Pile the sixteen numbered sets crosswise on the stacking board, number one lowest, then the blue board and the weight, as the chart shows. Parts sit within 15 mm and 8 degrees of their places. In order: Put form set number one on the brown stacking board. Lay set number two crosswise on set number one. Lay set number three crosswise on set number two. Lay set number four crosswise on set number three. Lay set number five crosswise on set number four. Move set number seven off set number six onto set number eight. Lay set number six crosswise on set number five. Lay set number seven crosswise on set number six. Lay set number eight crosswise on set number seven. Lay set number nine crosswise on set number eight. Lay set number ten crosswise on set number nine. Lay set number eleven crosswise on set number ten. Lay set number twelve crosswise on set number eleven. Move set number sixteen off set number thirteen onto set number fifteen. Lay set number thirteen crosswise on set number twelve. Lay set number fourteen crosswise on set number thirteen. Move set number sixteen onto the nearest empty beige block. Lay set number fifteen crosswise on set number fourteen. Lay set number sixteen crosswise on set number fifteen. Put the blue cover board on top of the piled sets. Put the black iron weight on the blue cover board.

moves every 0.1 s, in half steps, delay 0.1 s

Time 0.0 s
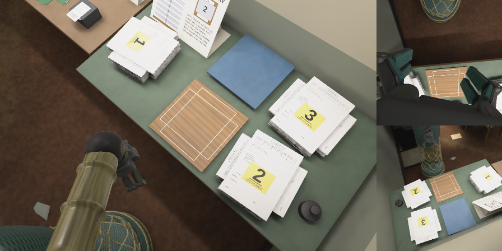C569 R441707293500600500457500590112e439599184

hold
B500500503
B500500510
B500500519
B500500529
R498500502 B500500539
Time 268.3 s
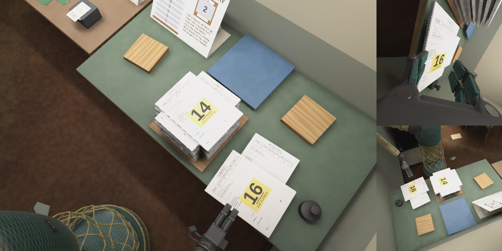C569 R518759260550554567533416543060e480649130

hold
R500500500
R500500500
R502500498
hold
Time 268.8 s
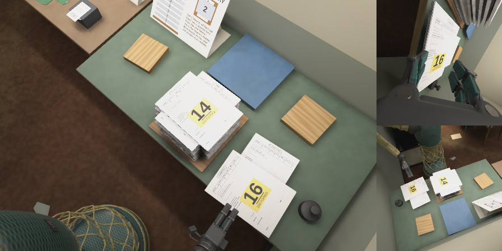C569 R518759260550554567533416543060e480649130

R500500500
hold
hold
hold
Re497480518
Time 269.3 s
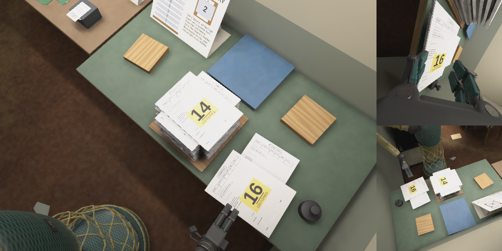C569 R518759259550554567533416543060e480650129

Re494458538
Re493452548
Re493454548
Re493454550
R500500500e491454555
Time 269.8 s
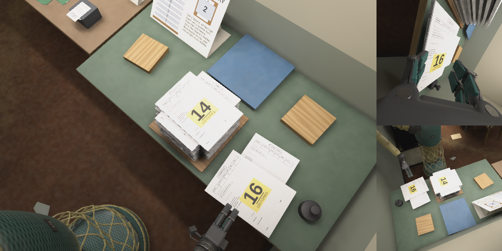C569 R518759260550554567533416543060e479640139

Re491456557
Re489456559
Re487458561
Re488460565
Re486460567
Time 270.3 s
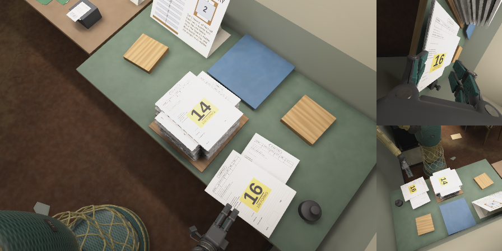C569 R518759259550554567533416543060e476628154

Re484462571
Re482464575
Re482464579
Re481468583
Re479470587
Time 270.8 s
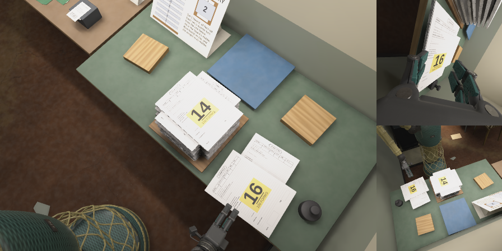C569 R518759259550554567533416543060e472618173

Re477474591
Re480480575
hold
R500498500
hold
